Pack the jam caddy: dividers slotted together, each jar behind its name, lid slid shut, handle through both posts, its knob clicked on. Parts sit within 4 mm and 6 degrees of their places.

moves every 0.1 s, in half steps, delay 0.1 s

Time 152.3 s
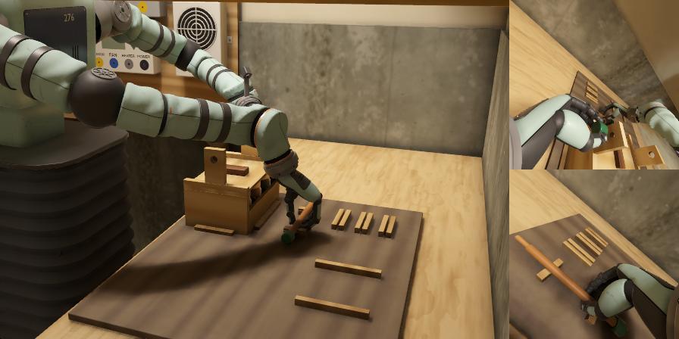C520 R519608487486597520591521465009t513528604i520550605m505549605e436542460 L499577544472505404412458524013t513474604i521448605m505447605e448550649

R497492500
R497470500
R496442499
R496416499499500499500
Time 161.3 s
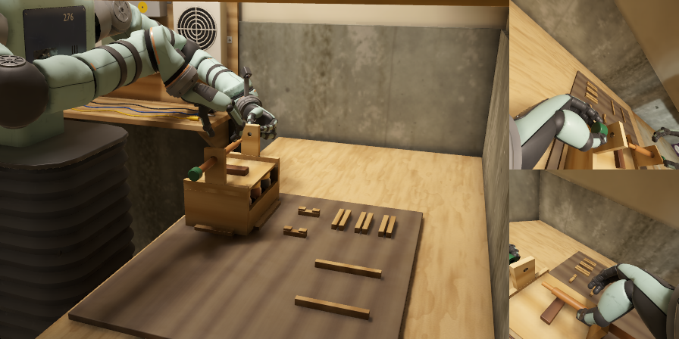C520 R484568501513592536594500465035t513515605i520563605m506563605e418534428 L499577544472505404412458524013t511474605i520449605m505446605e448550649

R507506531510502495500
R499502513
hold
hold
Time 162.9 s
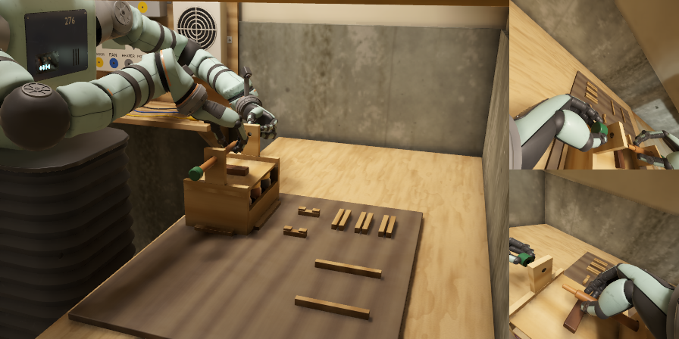C520 R486577509514590540594500466010t513527605i521549606m506550606e421543434 L499577544472505404412458524013t512474605i520449605m505447605e449550650

Rt500507498i499497499m499498499
Rt501511496i499495498m499497498
Rt501512496m499496498
Ri499494498
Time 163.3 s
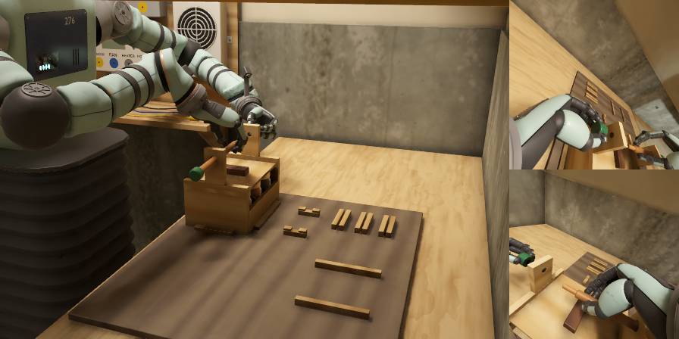C520 R486577509514590540594500466008t513528605i520549606m505549605e421543434 L499577544472505404412458524013t512474605i520449605m505447605e449550650

Rm500495498
R499496501
R505496515
R511496529500504500500
R515496536
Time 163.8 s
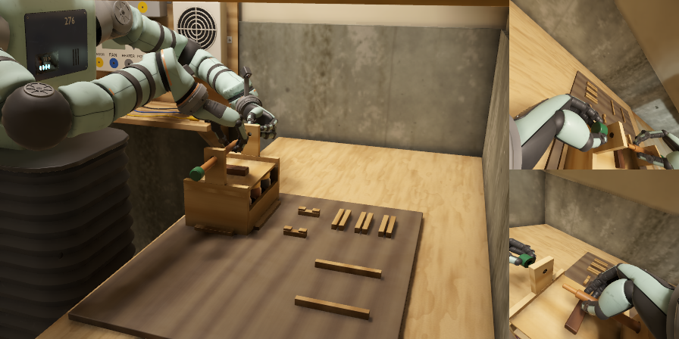C520 R487577510514590541594500466008t513528604i520549606m505549605e422544435 L499577544472505404412458524013t512474605i520449605m505447605e449550650

R514496538499504499500
R508496529
R506496520501502499500
R505496515
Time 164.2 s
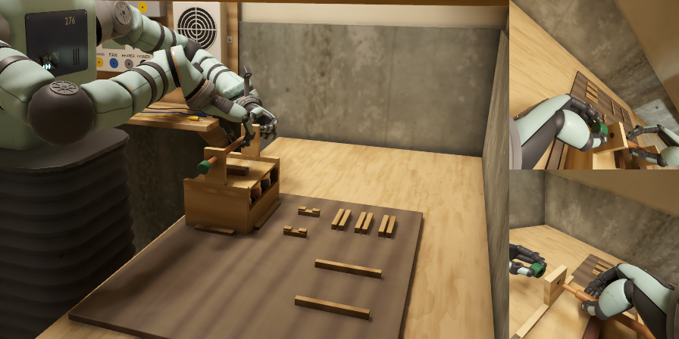C520 R490576518516591539593500463008t513528604i520549606m505549605e427544442 L499577544472504404412458524013t512474605i520449605m505447605e449550650

R505496518
R506496525
R508496529
R505498518
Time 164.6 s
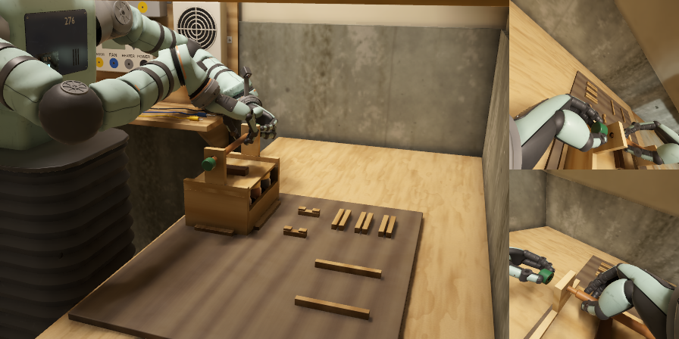C520 R492576523516590540593500463008t513528604i520549606m505549605e430545447 L499577544472505404412458524013t512474605i520449605m505447605e449550650

hold
hold
hold
hold
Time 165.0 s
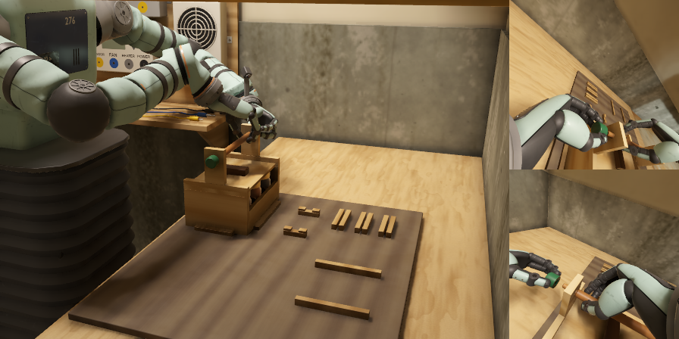C520 R493576525516590540593500463008t513528604i520549606m505549605e431545449 L499577544472505404412458524013t512474605i520449605m505447605e449550650

R497496500
hold
Lt504485495
hold
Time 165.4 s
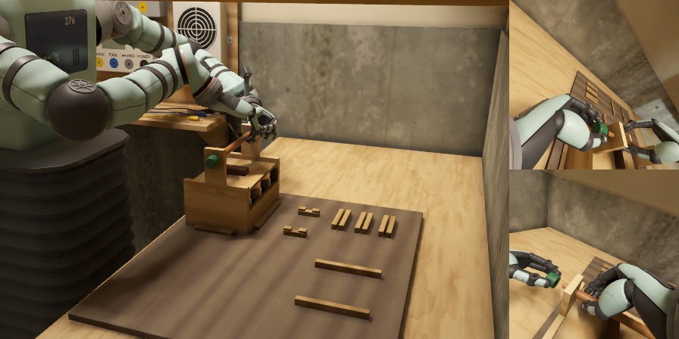C520 R493576525516590540593500463008t513528604i520549606m505549605e431545449 L499577544472505404412458524013t512474605i520449605m505447605e449550650

hold
hold
L498498493496506502500t501489497i499507498m500504499
L497498489493510502500
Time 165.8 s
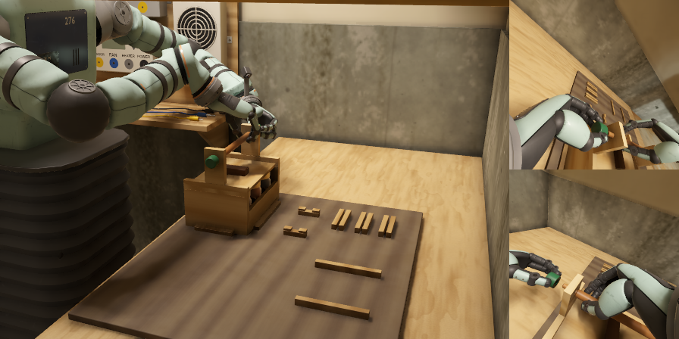C520 R493576525516590540593500463008t513528604i520549606m505549605e431545449 L499577544472505404412458524013t513474605i520449605m505447604e449550650

L495496487494508503500
L495496487496504502500
L494496486
R496496499 L492496485
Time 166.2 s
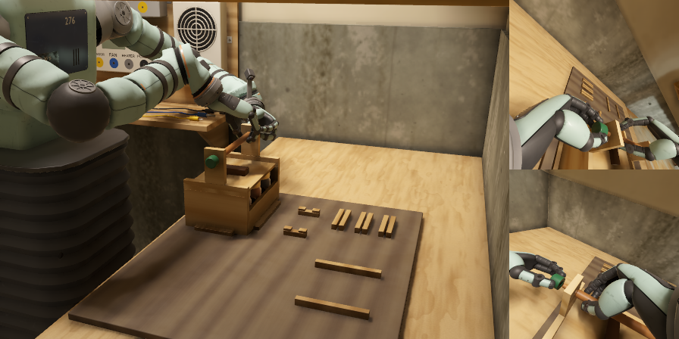C520 R493576525516590540593500463008t513528604i520549606m505549605e431545449 L499577541466500406415458531014t512474605i520448606m505446605e448556647

L492496485
L491496486
Rt501510497i498493497 L494496492
hold
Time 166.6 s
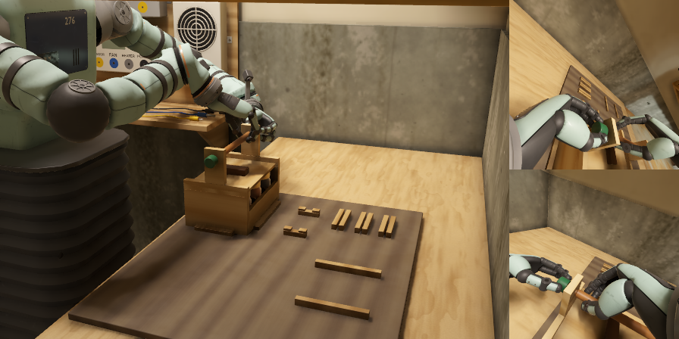C520 R493576525516590540593500463008t513528604i520549606m505549605e431545449 L498577538466499406415458531014t512474605i520448606m505447605e450555646

hold
Rt501508498i499495499m500497499 Lt501492498i499505499m500504499
Rt500503500i500498500m500499500 Lt500497500i500502500m500501500
Rt500499500i500501500m500501500 Lt500501500i500499500m500499500
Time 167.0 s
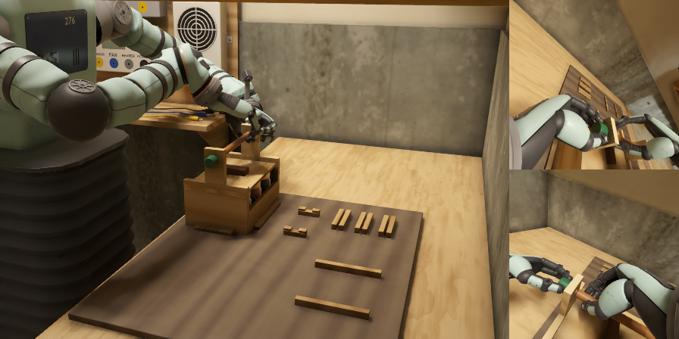C520 R493576525516590540593500463008t513528604i520549605m505549605e431545449 L498577538466500406415458531014t512474605i520448606m505447605e450555646

Rt500499500m500501500 Lt500501500
Rt500498500i500502500m500502500 Lt500501500i500498500m500498500
Rt500498500i500503500m500503500 Lt500502500i500497500m500497500
Rt500495500i500506500m500506500 Lt501506500i500493500m500494500
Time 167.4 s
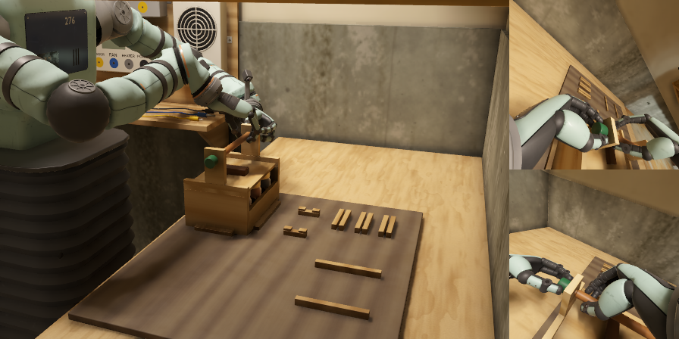C520 R493576525516590540593500463012t512526605i520551606m506550606e431545449 L498577538466500406415458531018t512476605i520447606m505445605e450555646

Rt500494500i500507500m500507500 Lt501507500i500492500m500493500
Lt501505499m500496500
hold
hold
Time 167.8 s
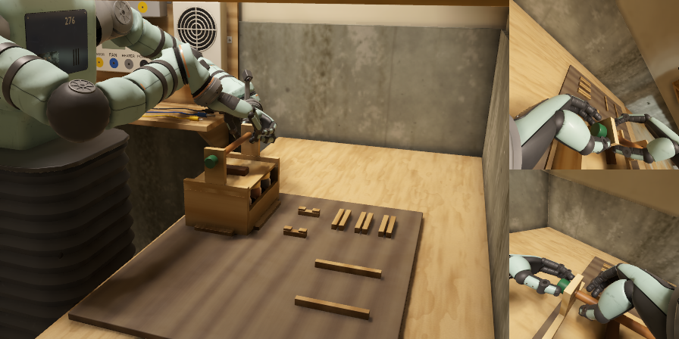C520 R493576525516590540593500463024t512521605i520557606m506557606e431545449 L498577538466500406415458531031t513482605i521439606m505438605e450555646

hold
Li499500499
hold
R499492499 L497498500
R499474499 L500498508500502500500
R496456496503500500500e505474491 L502498518
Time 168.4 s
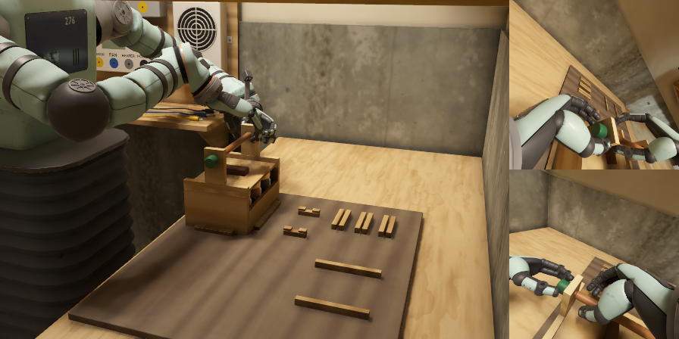C520 R493575525516590540593500463026t512520605i520558606m506558606e431545449 L498577539466500406415458531032t513483604i520438605m505438605e450555646

R489454479514502497500 L504496523
R482460458525502494500 L503496520
R474472437532502492500 L500498511
R471480426535502492500
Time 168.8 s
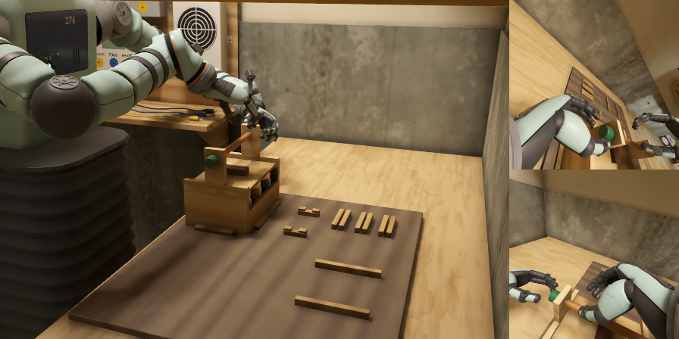C520 R491566519519584551593502462026t512520605i520558606m506558606e428542442 L499577543465499406415458532032t513483604i520438605m505438605e447556647

R469482425535502492500
R471484432531502493500
R480490460518500495500
R493496488
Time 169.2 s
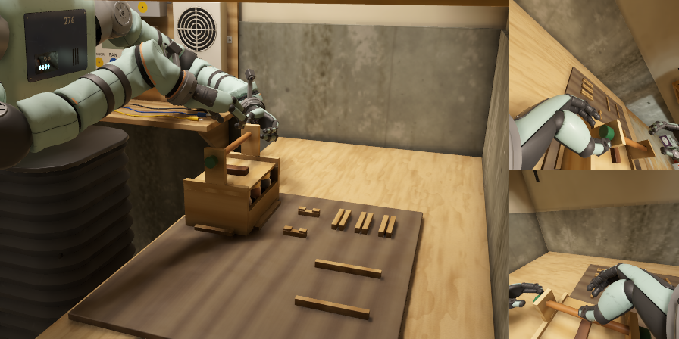C520 R485563505525568569592506462026t512520605i520558606m506558606e410548426 L499577543465500406415458531032t513483604i520438605m505438605e446557647

hold
hold
hold
hold
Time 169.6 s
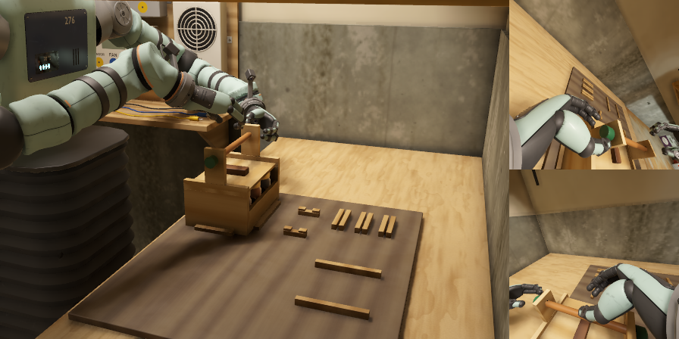C520 R485563504525567570592506462026t512520605i520558606m506558606e408548425 L499577544465499406415458532032t513483604i520438605m505438605e446557647

R485490467514502497500t500507500i500493500m500494500 Lt500496500i500504500m500505500
R474484437529502492500e421500453
R468486426535502492500t500507500i500493500m500494500 Lt500496500m501505500
R469490427535502492500t500507499i500493499m500494499 Lt500497500i500504500m501505500
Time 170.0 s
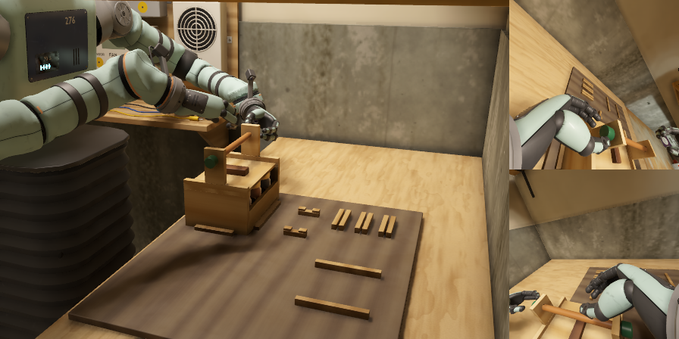C520 R482561496527556578592508462015t512525605i520553606m506553606e399548419 L499577544465499406415458532025t513480604i520442605m505442605e446557647

R474500437535502492500t500506500m500494500 Lt500497500m500505500
R479512450534502493500t501504499m500498499 Lt500497500i500504500m500505500
R483524460534502493500t500501500m500498500 Lt500497500i500504500m500505500
R486536468534502490500t500503499i500499500m500498499 Lt500497500i500504500m500505500
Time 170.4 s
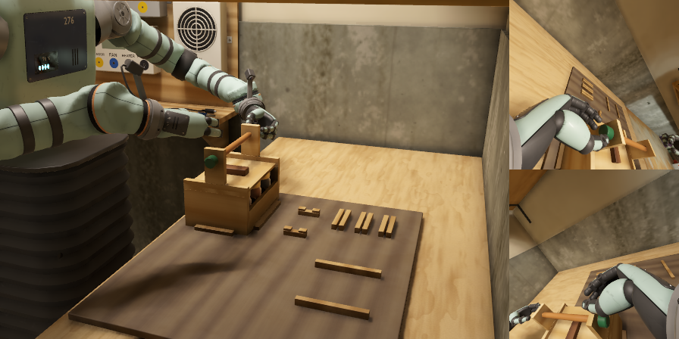C520 R477561483531532589592513463004t513531604i520547605m506548605e381548413 L499577543465500406415458531017t513477604i520445605m505448605e446557647

R489552479534504490500t500506498i499497499m500496499 Lt500497500i500504500m500505500
R494562489532504492500t500501500i499500500m499500500 Lt499496500i500504500m500503500
R496554496528502493500t500503499i500499500m500499500 Li500504500
R499540499518500495500t500497501i501501501m500501501 L499496501500502500500t500496500i500504500
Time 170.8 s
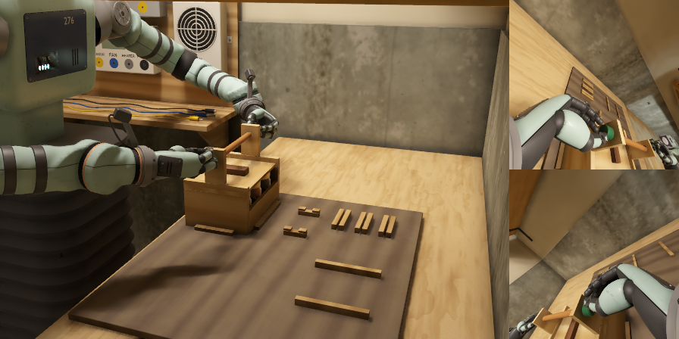C520 R475573479534507594592516465000t513534604i519546605m505546604e374552414 L499577543465500406415458531009t513473604i520450605m506453605e446557647

R497522500510500498500 Lt500496500
L497498500500500500500t501500500i501500500
Lt500496499i500502500m500503499
R499496501 L497496500t500499500i500501500m500500499
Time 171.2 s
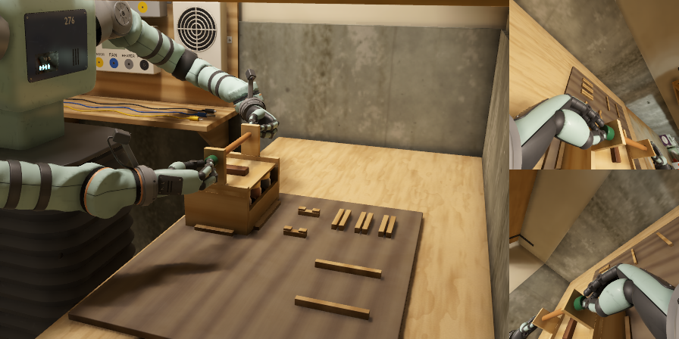C520 R475577479534500594592517466002t513532604i520546606m505547605e377552414 L499577543465500406415458532004t513470604i520453605m506453605e446557647

Lt500497499m500502499
Lt501492498i499504499m499503499
Lt501487495i499506497m499506497
Lt501489496i499505498
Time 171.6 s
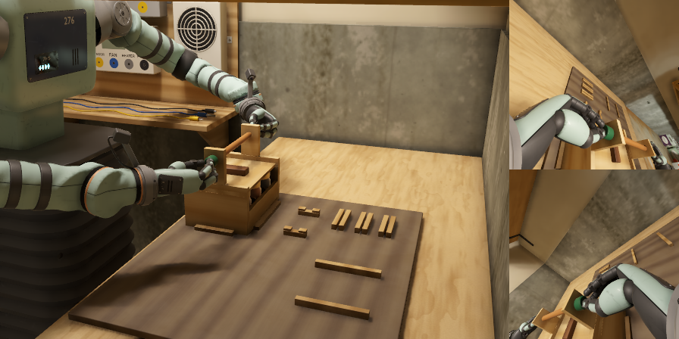C520 R475577479534501594592517466002t513532604i520546606m505547605e377552414 L499577543465500406415458532000t513465603i519456605m505456604e447557647

Lt499504502i501497501m501496502
hold
Li500498501
R499496501 L500498500
